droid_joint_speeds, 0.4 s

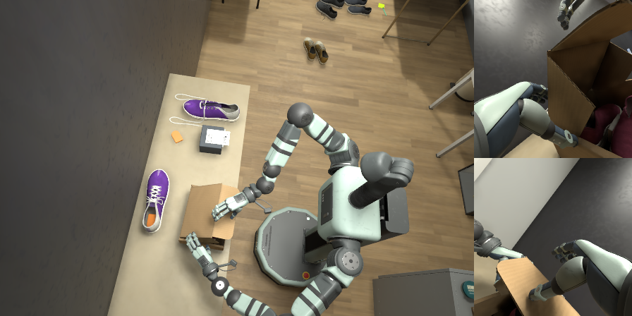R joints 132 10 46 117 1 46 -24, 516 103 1157, 42 52 -74, 72 32 62, 74, tips 13 -4 105, 17 82 105, 3 83 105, -11 83 102. L joints 92 56 52 87 -29 -19 -65, 598 184 1034, 27 -71 -65, -70 32 -64, 81, tips 12 8 103, 17 -83 105, 3 -88 105, -11 -88 102. Torso joints 804. Base. Camera 539 381 2364, -3 -40 -91, -99 -13 9

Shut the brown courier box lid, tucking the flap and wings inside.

[0.00, 0.00, 0.00, 0.00, 0.00, 0.00, 0.00, 0.09, 0.000, 0.000, 0.000, 0.000, 0.000, 0.000, 0.000, 0.000, 0.000, 0.000, 0.000, 0.000, -0.04, -0.04, 0.00, -0.02, -0.02, 0.02, -0.01, 0.01, 0.003, 0.002, 0.003, 0.000, 0.005, 0.001, 0.000, 0.000, 0.000, 0.000, 0.000, 0.000, 0.000, 0.000, 0.000, 0.000]
